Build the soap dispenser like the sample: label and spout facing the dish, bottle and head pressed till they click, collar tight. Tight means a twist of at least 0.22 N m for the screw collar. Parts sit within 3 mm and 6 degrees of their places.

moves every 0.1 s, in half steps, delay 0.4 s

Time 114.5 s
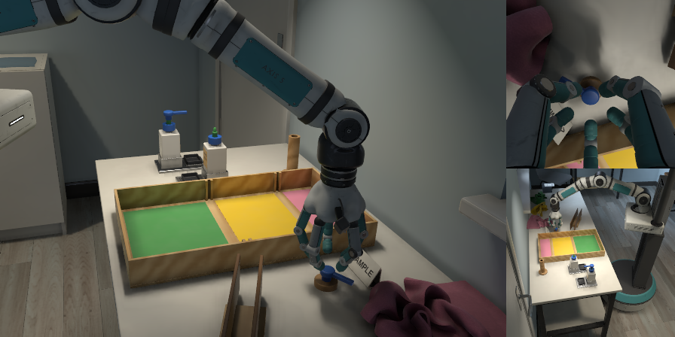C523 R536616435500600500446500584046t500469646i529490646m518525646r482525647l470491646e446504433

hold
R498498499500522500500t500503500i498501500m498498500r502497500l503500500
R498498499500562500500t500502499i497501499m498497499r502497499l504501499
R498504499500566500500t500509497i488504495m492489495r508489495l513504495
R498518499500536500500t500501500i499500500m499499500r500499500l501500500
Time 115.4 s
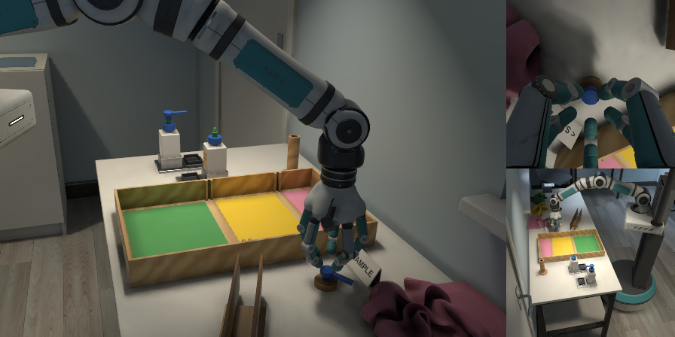C523 R536617436500600500466500594038t500472645i525492645m515521645r485521645l474492645e446505433

R497508498t500503500i496501499m497496499r502496499l504501500
R497508498500500500500t500504499i496502499m497496499r503496499l501501501
Rt500499501i500500501m500500501r500500501l497500503
hold
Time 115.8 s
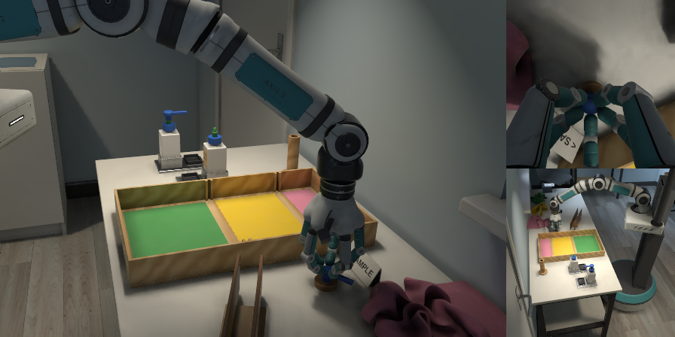C523 R536623436500600500470500595023t500477644i518494643m511515642r490514643l484494641e447509434

hold
hold
hold
Rt500501499i498501499m499499499r501499499l498500502
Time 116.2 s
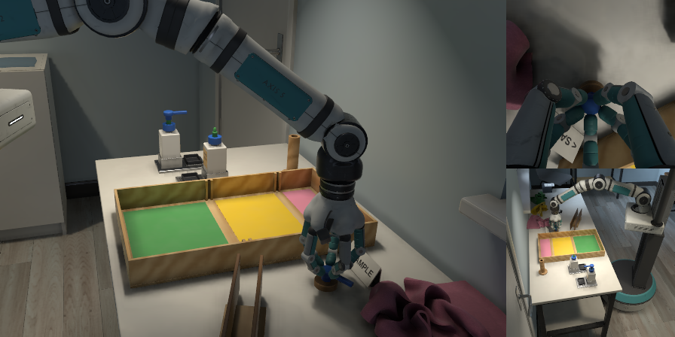C523 R536623436501600500470500596022t500479644i518494644m511515644r490514644l485494641e447509434

Rt500502499i497501498m498497498r501498498l499501501
Rt500503499i496501498r502497498l500501501
Ri496501498m497496498r502497498l501501501
hold
R494498499
R494476499500502500500t500501499
R491454506500508500500t500502499i495502498r502497499
R483438523500520500500t500501500i499501500m500499500r500500501l500501500
R471440546500530500500i499501500m500499500r501499500l501501500
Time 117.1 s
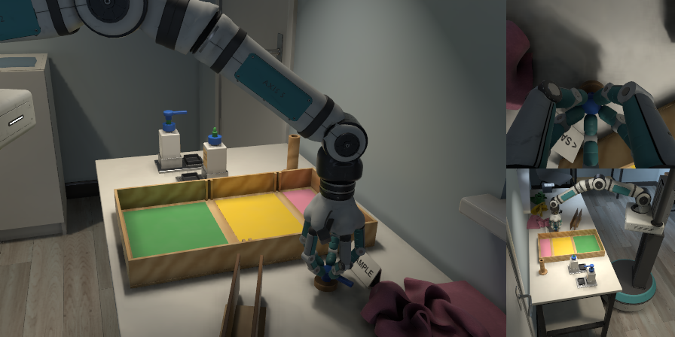C523 R536623436501600500470500596021t500480644i518494643m511515644r490514643l485494641e447509434

R462448568500538500500t500495504i507498505m504505505r496506505l494498505
R452456583502544501500t500499503i504499504m502503504r498503504l497499504
R448462590502548501500i502499504m501502504r499502504
R447468592502550501500t500504500i498500501m498498501r501498501l503501501
